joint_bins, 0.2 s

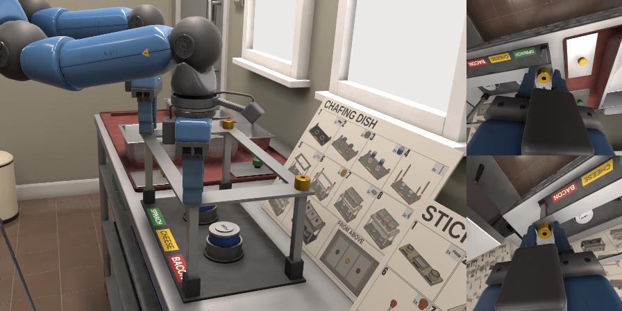R joints 42 34 69 0 -103 158, 493 -581 192, 0 0 -100, 33 94 0, 36. L joints -45 42 56 0 -97 -157, 496 -201 192, 0 0 -100, 38 92 0, 36. Torso joints 816. Base. Camera 297 -1256 490, 34 88 -32, 94 -35 4

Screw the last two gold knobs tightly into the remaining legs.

128 128 128 128 128 49 99 128 129 127 128 128 207 98 128 128 128 128
